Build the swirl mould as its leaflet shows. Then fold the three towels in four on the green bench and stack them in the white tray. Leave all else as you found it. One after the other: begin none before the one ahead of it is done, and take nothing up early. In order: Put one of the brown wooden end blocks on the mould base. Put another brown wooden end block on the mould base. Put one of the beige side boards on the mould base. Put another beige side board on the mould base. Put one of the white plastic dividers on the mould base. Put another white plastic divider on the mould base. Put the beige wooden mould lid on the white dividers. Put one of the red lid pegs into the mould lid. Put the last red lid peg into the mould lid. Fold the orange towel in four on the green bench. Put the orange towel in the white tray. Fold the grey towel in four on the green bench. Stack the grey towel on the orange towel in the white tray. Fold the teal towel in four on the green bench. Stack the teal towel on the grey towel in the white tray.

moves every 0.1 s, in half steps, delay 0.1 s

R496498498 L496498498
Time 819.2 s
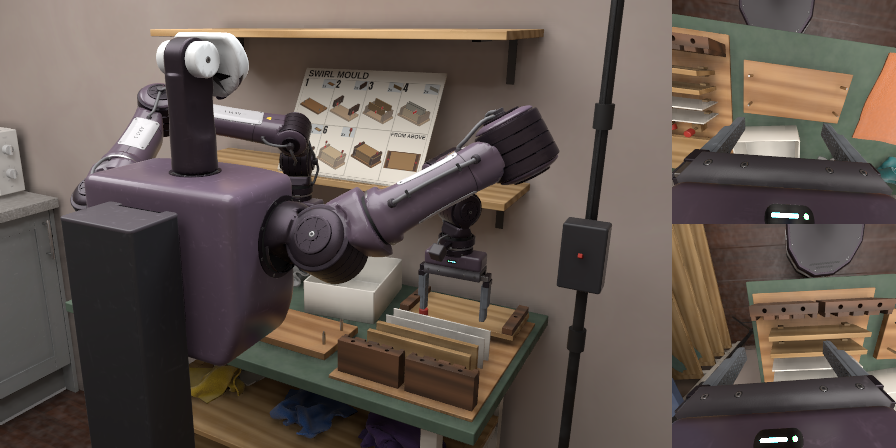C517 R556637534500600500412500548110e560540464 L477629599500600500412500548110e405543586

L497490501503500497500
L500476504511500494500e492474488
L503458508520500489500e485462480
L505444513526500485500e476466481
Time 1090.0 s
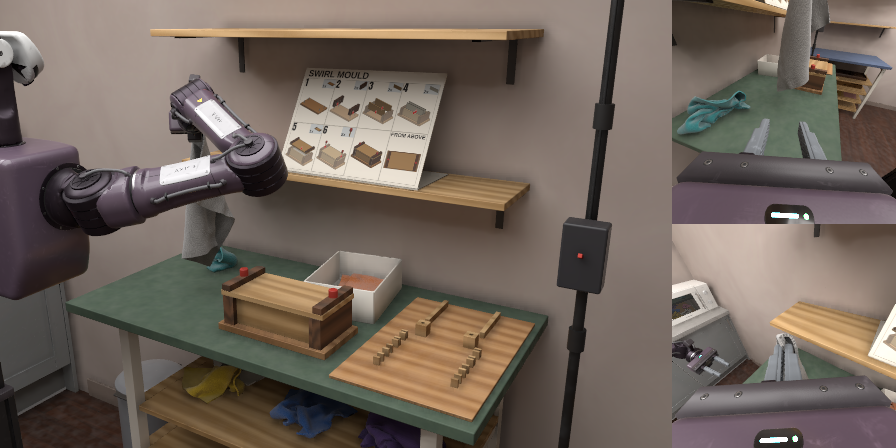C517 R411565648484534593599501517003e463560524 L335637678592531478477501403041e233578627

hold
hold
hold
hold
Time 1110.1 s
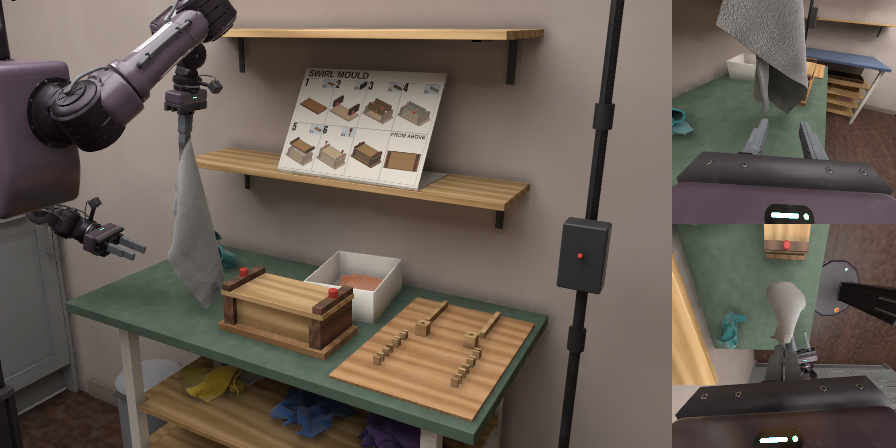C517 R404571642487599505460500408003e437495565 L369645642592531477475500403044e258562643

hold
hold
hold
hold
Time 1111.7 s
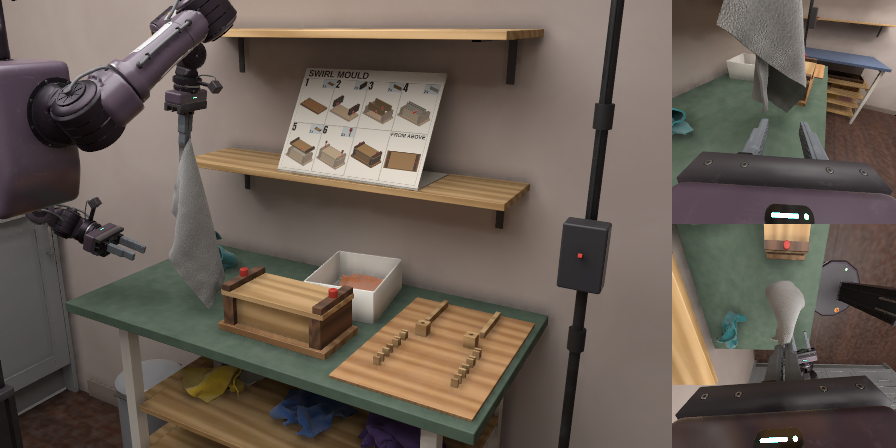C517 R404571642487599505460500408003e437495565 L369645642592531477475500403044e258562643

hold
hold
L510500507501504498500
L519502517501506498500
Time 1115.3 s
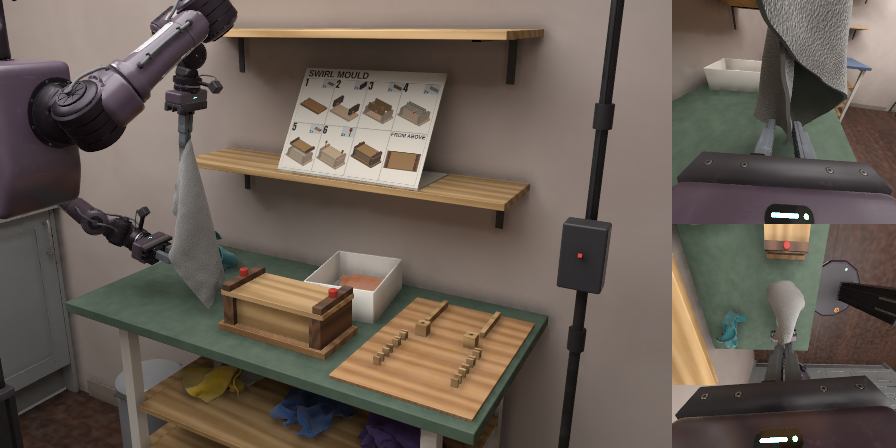C517 R404571642487599505460500408003e437495565 L396653646588526460458500409017e288576645

hold
hold
hold
hold
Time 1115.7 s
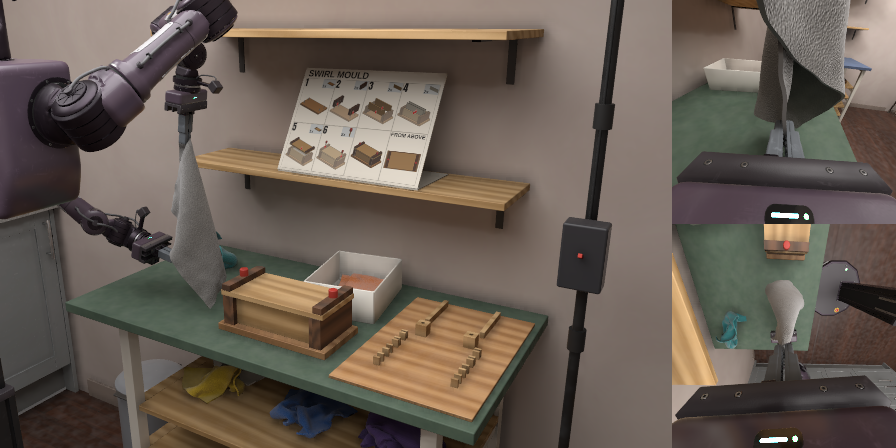C517 R404571642487599505460500408003e437495565 L396653646588525460458500409003e288576645

hold
hold
hold
hold
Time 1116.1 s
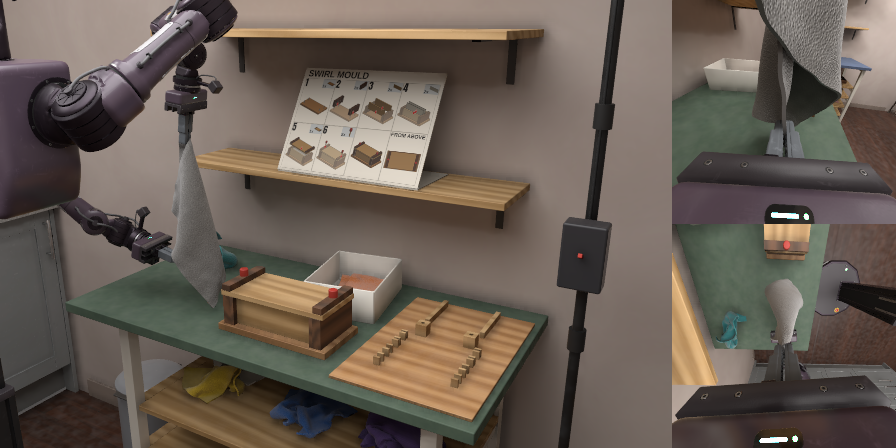C517 R404571642487599505460500408003e437495565 L396653646588526460458500409003e288576645

hold
hold
hold
hold
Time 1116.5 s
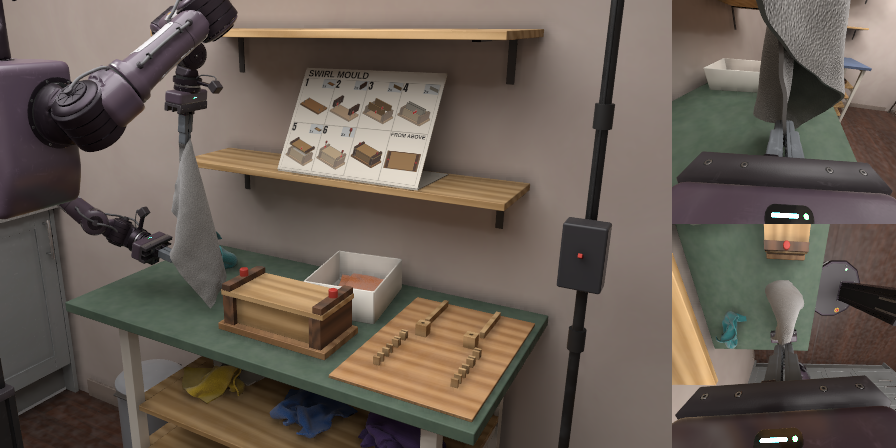C517 R404571642487599505460500408003e437495565 L396653646588526460458500409003e288576645

hold
hold
hold
hold
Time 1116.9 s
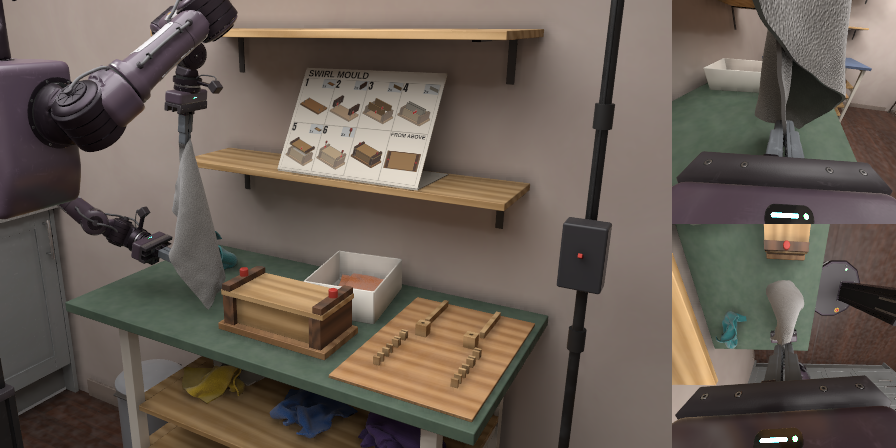C517 R404571642487599505460500408003e437495565 L396653646588525460458500409003e288576645

hold
hold
hold
hold
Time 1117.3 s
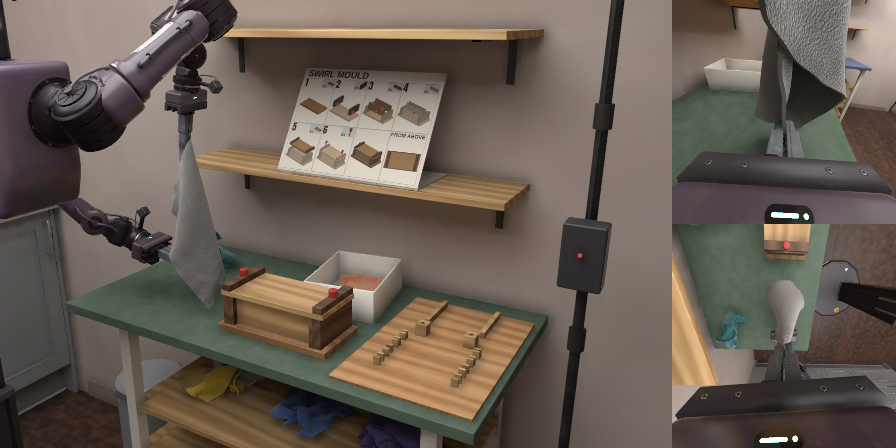C517 R404571642487599505460500408003e437495565 L396653646588525460458500409003e288576645

hold
hold
hold
hold
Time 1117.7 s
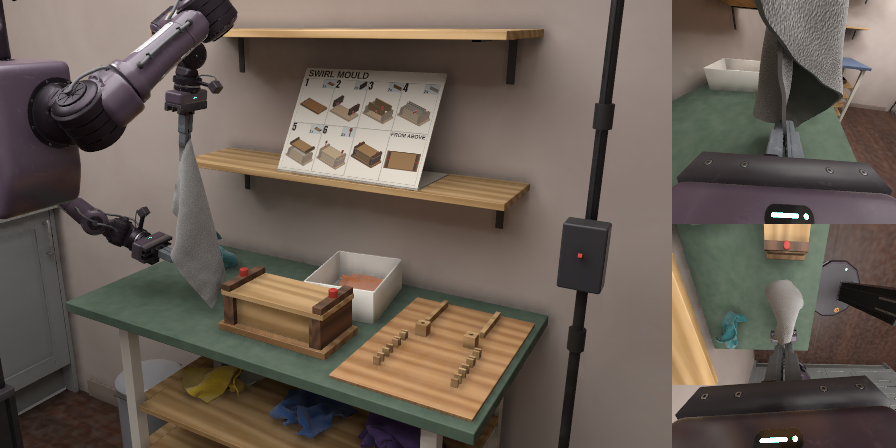C517 R404571642487599505460500408003e437495565 L396653646588525460458500409003e288576645

hold
R501498492501492498500 L499498497501502503500
R501498487501484498500 L496496498503504503500
R501500483501476498500 L493494501504506506500
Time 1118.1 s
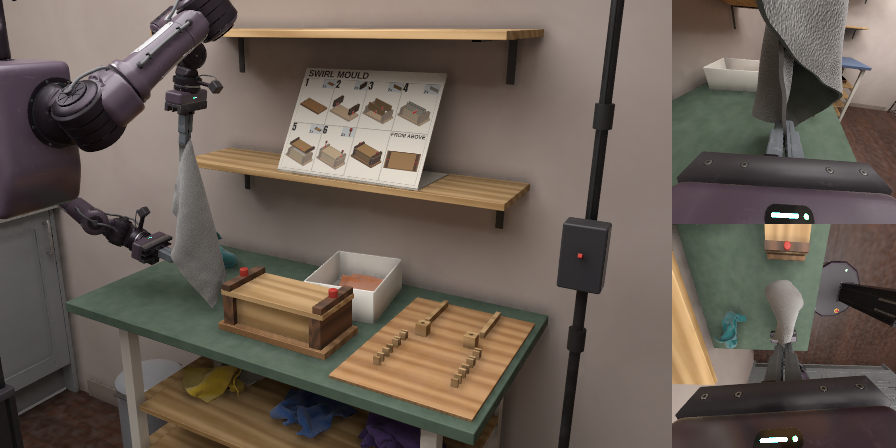C517 R404571641487599505461500408003e437494565 L396653646588526460458500409003e288575645

R503502479501470498500 L492492503505506509500
R503502479501468498500e493490497 L490492507505506509500
R504504480499466497500e490488498 L492494509506506507500
R502504481499466497500e491492500 L493496510506508507500
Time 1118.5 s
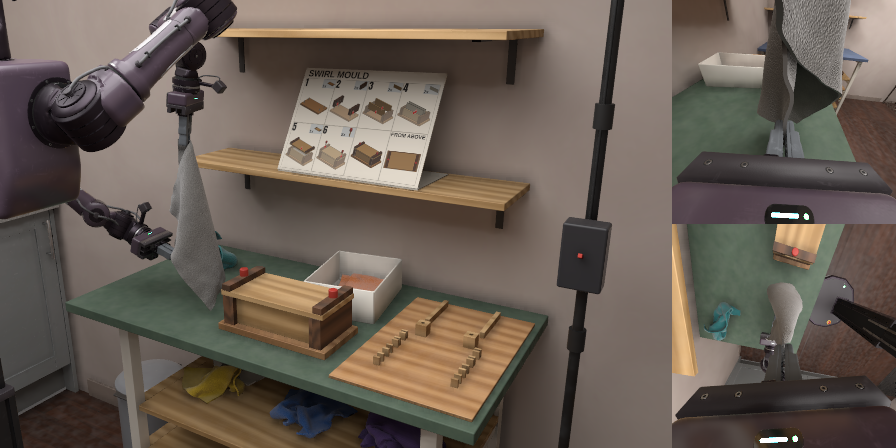C517 R405572638488599503483501401003e437493563 L395652648584532457454501411003e288571647

R501506483501466498500e494496499 L494494513505508509500
R504506482501466498500e496494498 L493494516505508509500
R504506482501466498500e496494500 L493494516505508509500
R504508482501466498500e495496502 L495494517506508507500
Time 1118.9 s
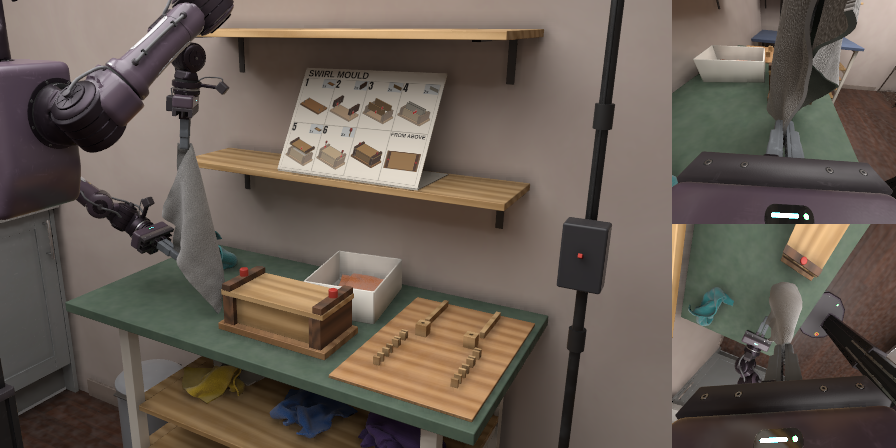C517 R405573635489599500507501400003e436491562 L393651651580538454450501413003e290566649

R503508484501466498500e493496501 L495494517506508507500
R502508486501468498500 L494492519505506509500
R502510486501468498500 L494492524505506509500
R504510486501466498500 L492492523505508509500
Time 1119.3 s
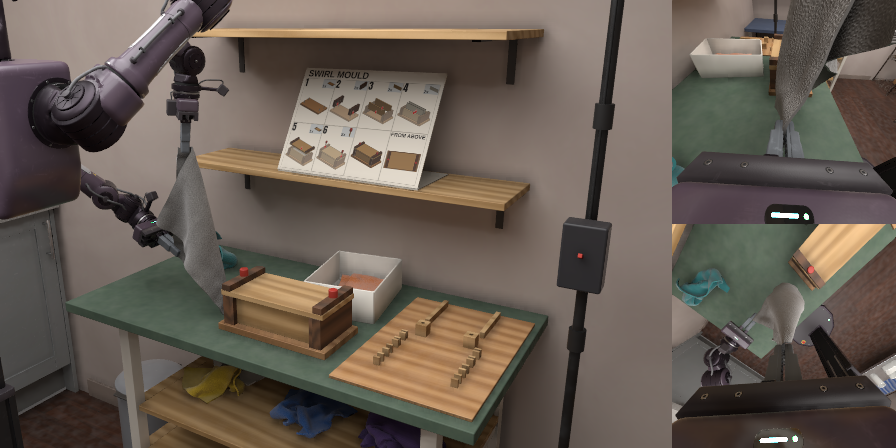C517 R406576632491600498535501406003e435489561 L392650656575545451445501417003e293562651

R504510486501466498500 L492490523506508507500
R504512486501466498500 L492490523506506507500
R504512486501468498500 L492490523505506509500
R503510488501468498500 L490488522505506509500
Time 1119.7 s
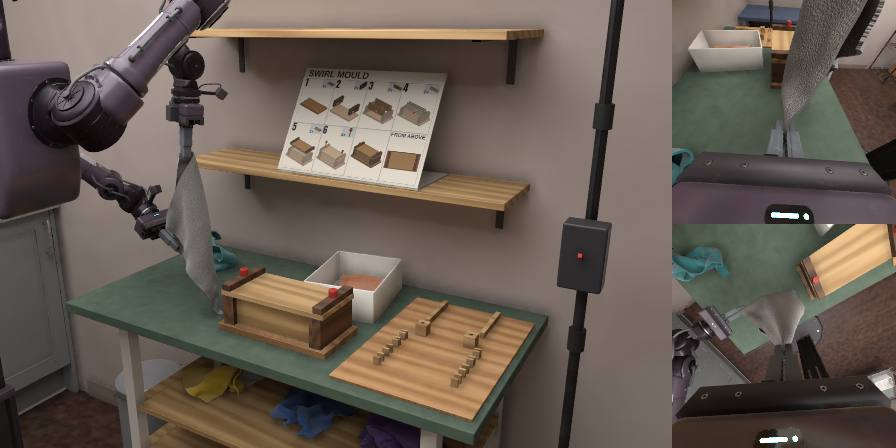C517 R407578629493600496558501419003e434488560 L390648662569551449441501420003e296559652

R504512491501470498500 L488486523507506510500
R504514491502478496500 L482486525510504513500
R504516491503486497500 L479486523512500516500
R504518491503488499500 L471484520512498516500
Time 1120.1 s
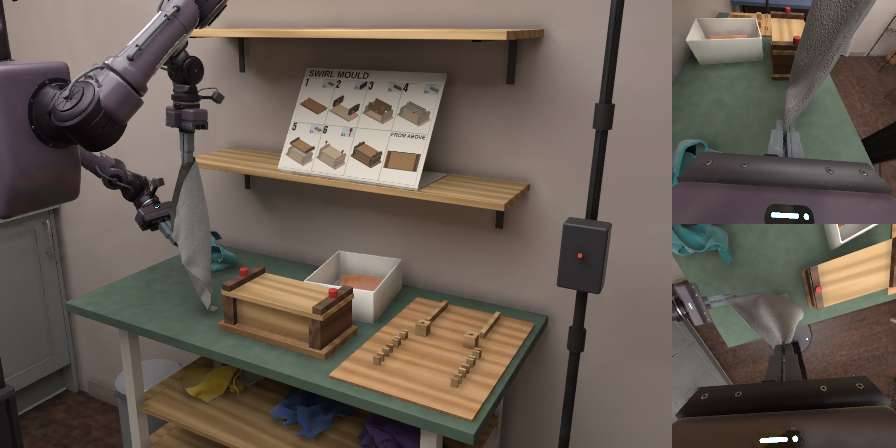C517 R408581628495600495573500432003e434488560 L388646667564558449438500422003e299553653

R505522489503488499500 L466484518512498516500e491464505
R504524491503488497500 L460482515512500516500e484468502
R504524491503488497500 L456480511512500516500e484466506
R503526493503488499500e512520512 L452480510512500516500e479464502
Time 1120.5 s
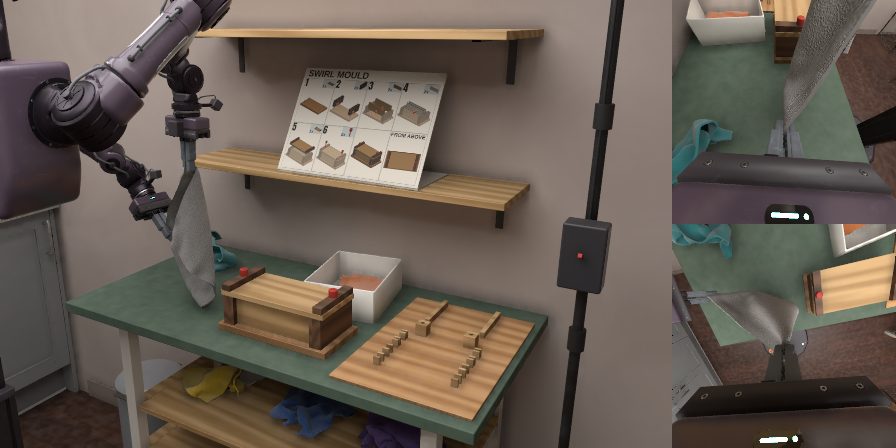C517 R409587626498600497580500440003e435489560 L381643673555571457439500421003e295544655

R503528493503488499500e514522513 L450478504512500516500e476466500
R505528493503488497500e508516512 L452478501512500516500e474468500
R505526493503488497500 L453476497512498516500e475468498
R502526495503490499500 L455476493512498518500e477476497
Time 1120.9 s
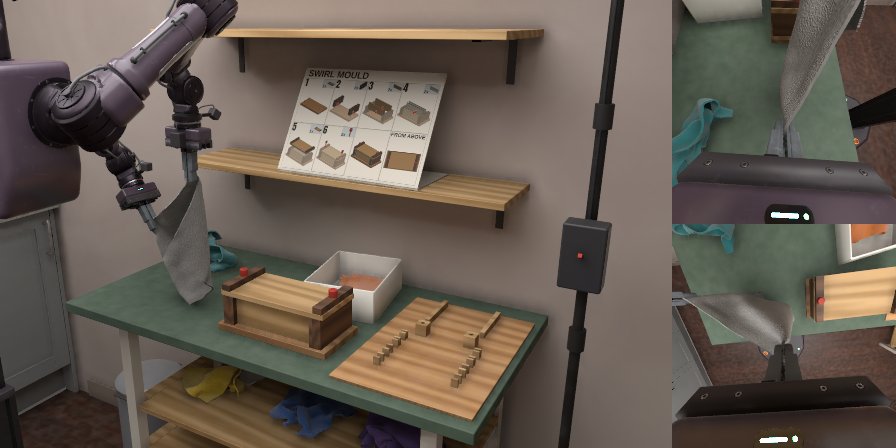C517 R410593625500600499585500448003e438492561 L370638675546582465440500420003e288535655

R502524495503492499500e510522513 L458476492512498518500e476482496
R502524495e513528515 L460474491511496516500e476484496
R502526495e511526516 L461474489511494516500e476486494
R504526495 L463476486510494517500e478488495
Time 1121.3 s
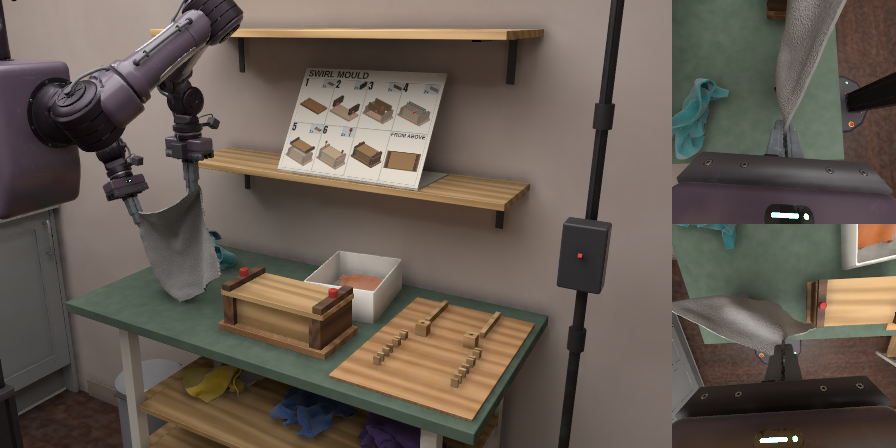C517 R411599625500600500588500453003e440496562 L360633674536590474442500419003e280530653

R503526497500500500500 L464476482510494517500e483488495
R502524496 L464474478510494517500e483492495
R502526495 L464472478511494516500e481494494
R502526495e510528513 L466474474511494516500e487488494
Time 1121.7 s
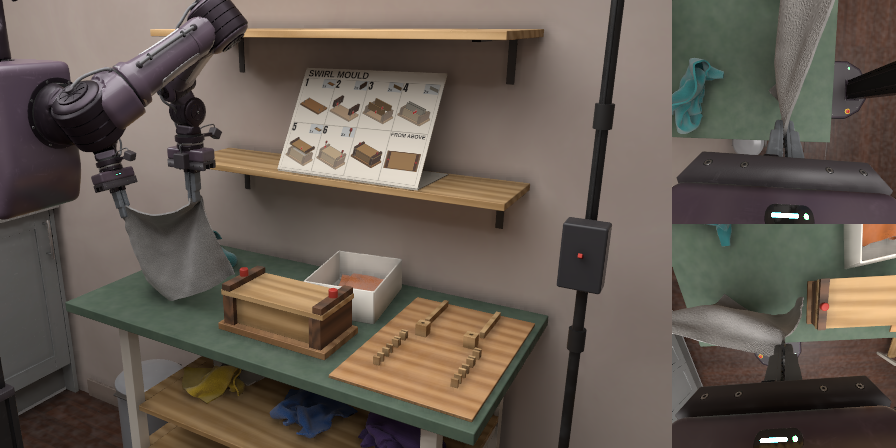C517 R411604625500600500588500452003e442500565 L353629671527595482446500416003e273527651

R500526496e514536513 L470474474510494517500e495484496
R502524496e508528512 L474476474508494517500e501484498
R503520497 L478480475508494512500e502484496
R502516496 L485484480507496510500e503488499
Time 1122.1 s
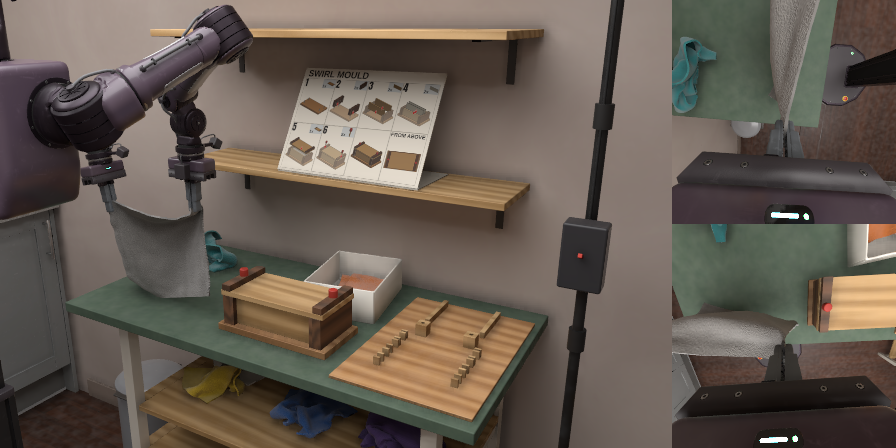C517 R412611624500600500588500452003e444506566 L345622665514599492450500413003e269524650

R499510497 L489490484503498508500e504494502
L493494490e510496502
R499500497
hold
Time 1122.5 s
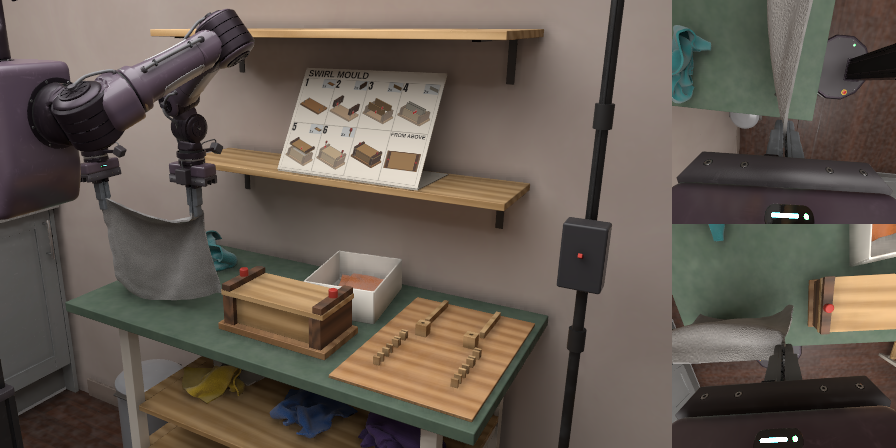C517 R412614624500600500588500452003e444507567 L342620662509599495452500413003e269522649

hold
hold
hold
hold
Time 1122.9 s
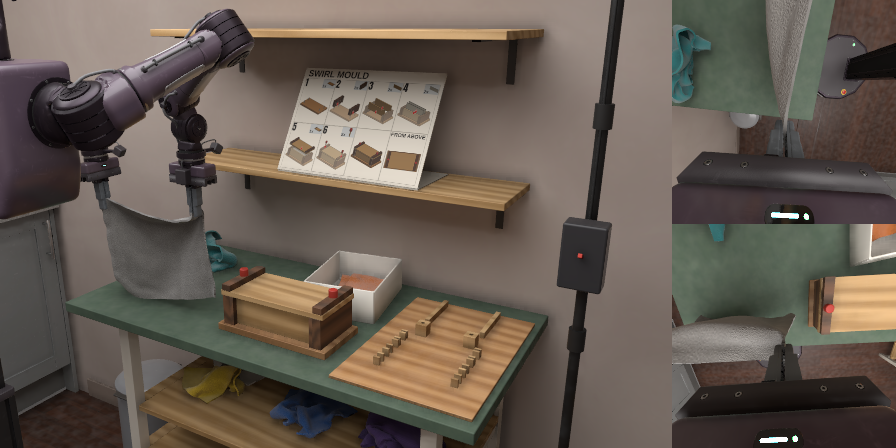C517 R412614625500600500588500452003e444507567 L342620663509599495451500413003e269522649

hold
hold
hold
hold
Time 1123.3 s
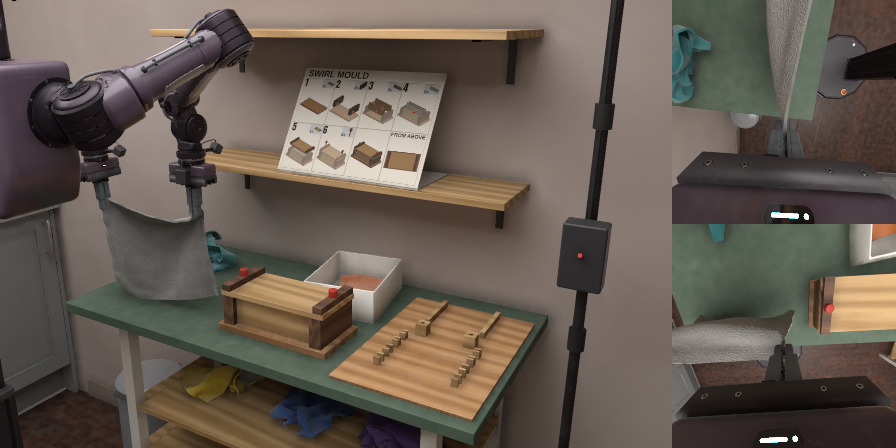C517 R412614624500600500588500452003e444507567 L342620663509599495451500413003e269522649

hold
hold
hold
hold
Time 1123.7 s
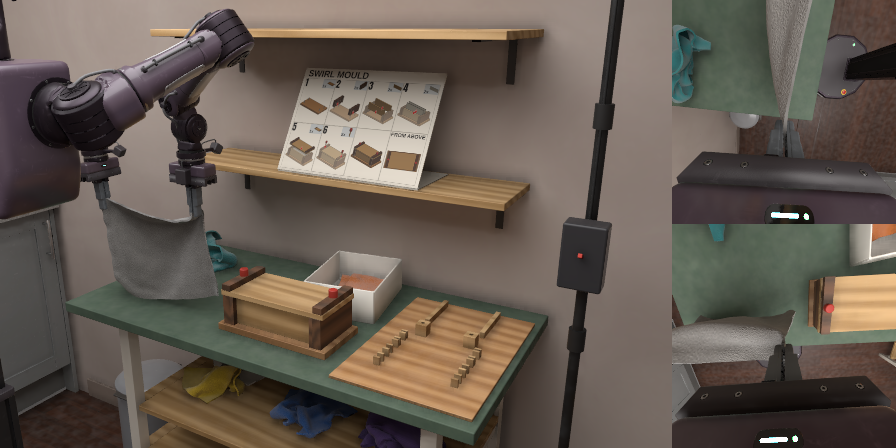C517 R412614624500600500588500452003e444507567 L342620663509599495451500413003e269522649

hold
hold
hold
hold
